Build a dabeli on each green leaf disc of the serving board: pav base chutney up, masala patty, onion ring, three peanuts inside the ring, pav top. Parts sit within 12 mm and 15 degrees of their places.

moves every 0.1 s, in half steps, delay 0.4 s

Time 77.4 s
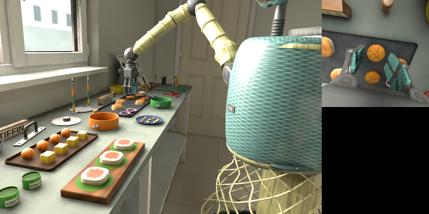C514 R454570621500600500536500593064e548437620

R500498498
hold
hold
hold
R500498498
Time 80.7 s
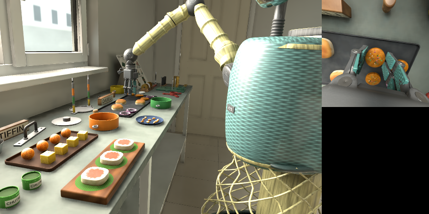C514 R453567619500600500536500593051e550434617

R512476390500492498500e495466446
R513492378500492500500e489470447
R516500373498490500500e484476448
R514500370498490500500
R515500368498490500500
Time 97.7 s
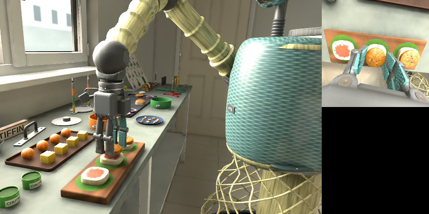C514 R470565398500600500536500593051e501450498

hold
hold
hold
hold
hold
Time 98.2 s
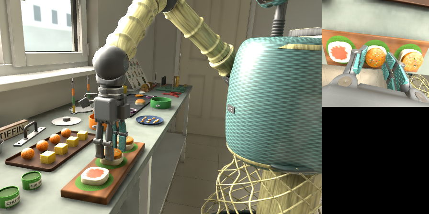C514 R470568398500600500536500593052e500451497

R501480504
R502460511
R501442525500502500500
R499438543500506500497
R497444563500510500500
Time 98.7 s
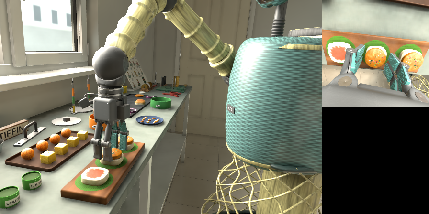C514 R470568398500600500536500593065e500451497

R498458577500510500500
R499478596502512498500
R497492612502516498500e518462583
R497498624500520500500e520462592
R497498632500520500500e523464599
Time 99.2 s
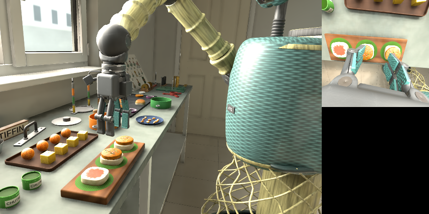C514 R470553409500600499541501591062e503442508

R498498636502522498500
R496500636502522498500
R497500634502522500500
R496500636502524500500
R496498636502524500500
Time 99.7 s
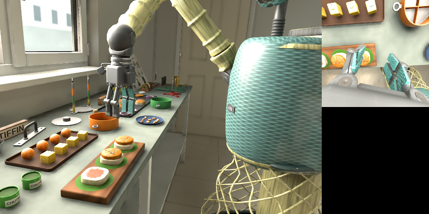C514 R470551441500600499555501583062e508432533

R496498636502524500500
R496500636502524498500
R497502634502524498500
R497508634502526500500
R496512636502526500500
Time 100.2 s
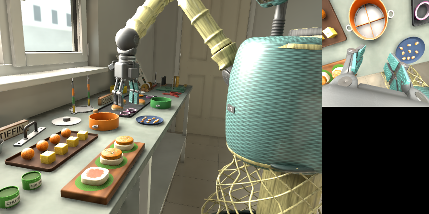C514 R469551478500600499572501569062e517426561

R496514636502526500500
R495516636504524501500
R497516634504524501500
R497516634502526498500
R496516636502526500500
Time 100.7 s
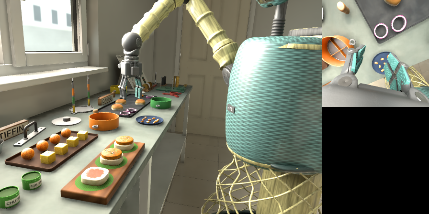C514 R469554518500600499588501548062e533427593

R494518638504524501500
R496516636504524501500
R496514636504524501500
R497514634502524498500e542502525
R495516634502524498500e525464468
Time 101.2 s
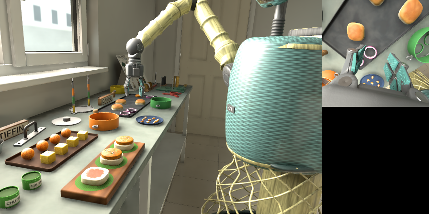C514 R468559551500600498596501529062e544431610

R493514631504522501500e510448441
R495510634506522501500e503462454
R496510638504522501500e500486482
R496516640502520500500e498502502
R495516632502518500500e497512514
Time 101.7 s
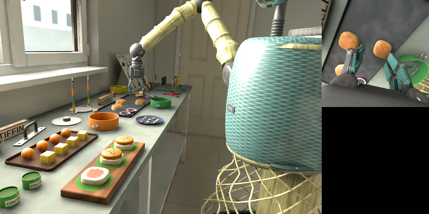C514 R468564587501600498600499507062e556432619

R496510620504516501500e498516520
R496506601504514501500e498516518
R497506583504512501500e497514516
R498504559504508501500e496510511
R499502536502504500500e497506505
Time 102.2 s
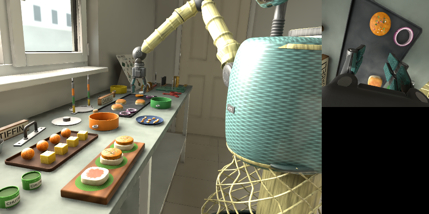C514 R467569622500600498599499489062e557430617

R498500518502502500500e496504501
hold
hold
hold
hold
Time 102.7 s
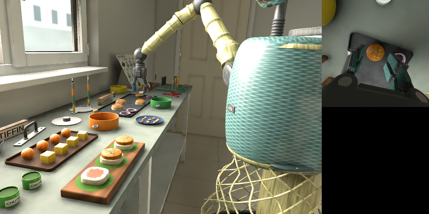C514 R467571639500600499598500481062e557435622

hold
hold
R500498498
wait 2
R500512500
R502524500
R502530500
R500524500
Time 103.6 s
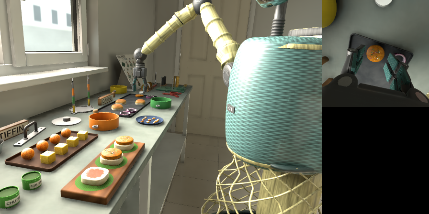C514 R466570639500600500598500481062e557435622

R500514498
R500506498
hold
R500500500
R500500500500500500487
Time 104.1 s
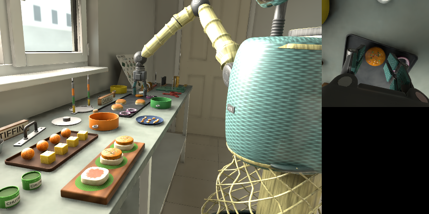C514 R466577639500600500598500481062e554437623

hold
hold
hold
hold
hold
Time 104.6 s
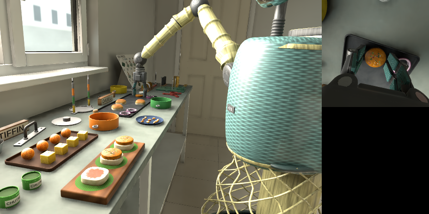C514 R466577639500600500598500481054e554437624

R501480496
R502458492
R502432480e519462465
R501416465500498500500e511442435
R500414443500496500500e504432413
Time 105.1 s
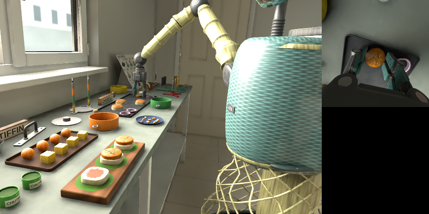C514 R466577639500600500598500481051e554437624

R499420424500496500500e501434406
R501436406500494500500e501446414
R501456398500494500500e501458427
R499480387498492498500e497468436
R499494375498492498500e494478448
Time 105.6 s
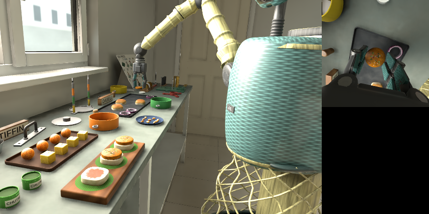C514 R466560632500600500598500482051e558425610

R499500365500492500500e500488471
R500500363500490500500e502496492
R499500365498490500500e495498495
R499502365498490500500e489504502
R500502363498490500500e483512515
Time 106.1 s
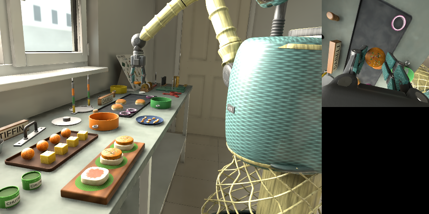C514 R466550603500600500599500489051e557414590

R500500363498490502500e476518519
R497500365498490502500e466520517
R498502363498488500500e454524513
R498502363498488500500e443534519
R499500365496490499500e437534509
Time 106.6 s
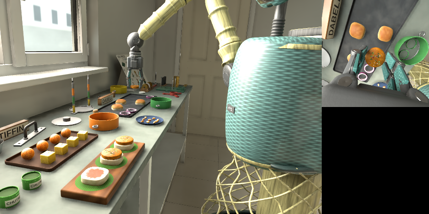C514 R466550563500600501600500499051e553414587

R497500365496490501500e431534496
R498500363498488502500e433524468
R498500361498488500500
R498498363498488500500
R498500363498490502500
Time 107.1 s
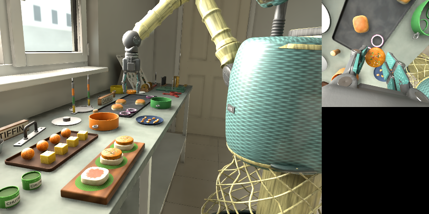C514 R466550527501600501600499509051e538421586

R498500363496490501500
R500500363496488499500
R498500363498488500500
R498500363498490502500
R498502363498490502500
